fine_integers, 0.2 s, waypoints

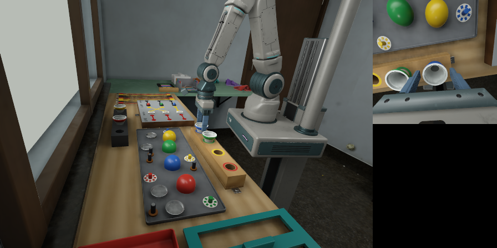R 345 56 82, 0 -1 -100, 9 -100 1, 70. Camera 525 828 408, -13 -91 -39, -99 11 8
34482,5649,8171,31329,1371,-50,6977

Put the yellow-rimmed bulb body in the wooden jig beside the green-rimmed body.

34638,5600,9662,31328,1362,-49,6977
